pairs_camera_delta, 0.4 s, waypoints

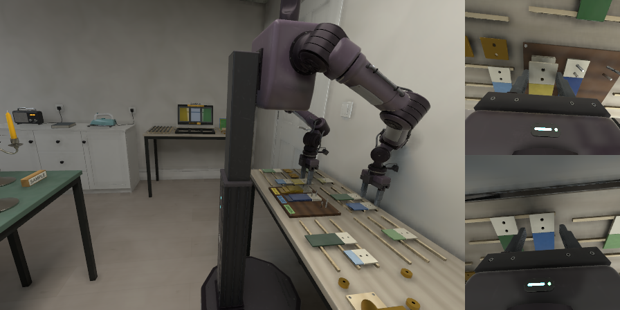R 617 195 945, -4 96 28, 16 29 -94, 69. L 372 125 1069, -4 96 28, 16 29 -94, 55. Base. Camera 478, 4 -96 -28

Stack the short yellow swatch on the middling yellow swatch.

R: position x=-1 y=+21 z=+6 rotation rx=-0.2 ry=-0.3 rz=-0.1 | L: position x=+1 y=+5 z=+2 rotation rx=+0.2 ry=-0.2 rz=-0.2 grip=-11 | base forward=+1 left=+0 turn_left=+0.0
